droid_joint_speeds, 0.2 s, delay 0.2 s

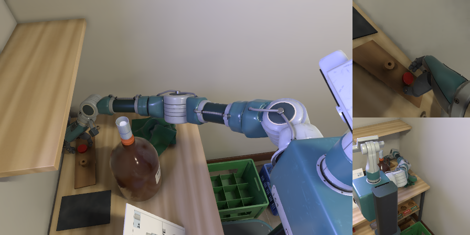R joints 59 37 -42 34 76 -52 -36, 711 -400 789, 0 1 -100, 96 28 0, 54, tips 15 12 125, 24 82 126, 7 82 126, -10 41 65, -22 40 59. Torso joints 664. Base. Camera 353 155 1620, -4 -63 -78, -100 9 -1

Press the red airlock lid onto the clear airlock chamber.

[0.00, -0.01, 0.00, -0.01, 0.00, 0.00, 0.00, 0.45, 0.000, 0.011, 0.000, 0.000, -0.008, 0.000, 0.000, -0.008, 0.000, 0.000, 0.000, 0.000, 0.000, 0.000, 0.000, 0.000, 0.000, 0.000, 0.00]
